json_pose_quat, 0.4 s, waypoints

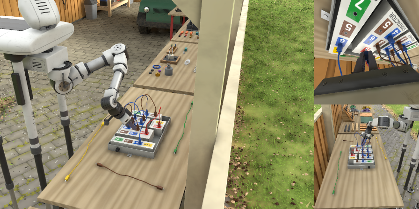R 653 -5 115, 40 43 -81, -74 67 -1, 12. Base. Camera 1152 -1315 1026, -24 84 -48, 96 28 2
{"arm": {"position": [0.653, -0.005, 0.115], "rotation": [0.282, -0.387, 0.870, 0.121], "gripper": 0.012}, "base": [0.000, 0.000, 0.000]}

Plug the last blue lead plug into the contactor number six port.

{"arm": {"position": [0.649, 0.005, 0.094], "rotation": [0.303, -0.363, 0.872, 0.126], "gripper": 0.000}}
